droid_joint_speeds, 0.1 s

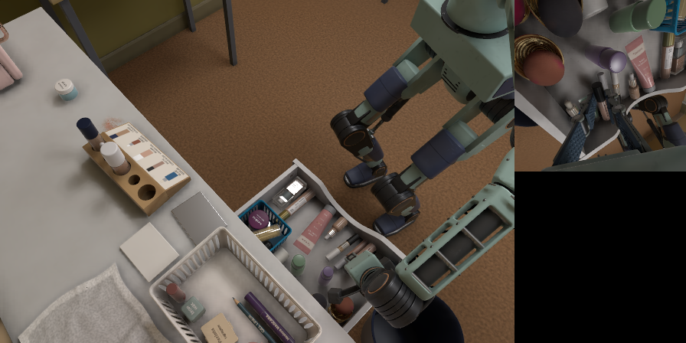R joints -68 101 -64 53 -118 -81 9, 429 311 45, -19 -40 -89, 25 -90 35, 20. Torso joints 301. Base. Camera 717 458 921, -17 -47 -86, -92 38 -3

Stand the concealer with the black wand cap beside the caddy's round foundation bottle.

[-0.47, -0.38, -0.08, 0.99, 0.08, 0.45, -0.41, 0.91, 0.000, 0.000, 0.000, 0.00]
